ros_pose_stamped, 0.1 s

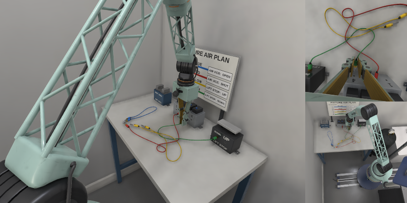R 368 -679 906, -1 -2 -100, 100 -1 0, 13. Camera -235 -86 1485, 74 -47 -48, -54 -84 0
pose: {position: {x: 0.3678, y: -0.6790, z: 0.9058}, orientation: {x: 0.710, y: 0.704, z: -0.008, w: 0.005}}
gripper: {position: 0.0126}

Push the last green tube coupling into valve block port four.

pose: {position: {x: 0.3677, y: -0.6802, z: 0.9057}, orientation: {x: 0.710, y: 0.704, z: -0.008, w: 0.005}}
gripper: {position: 0.0077}
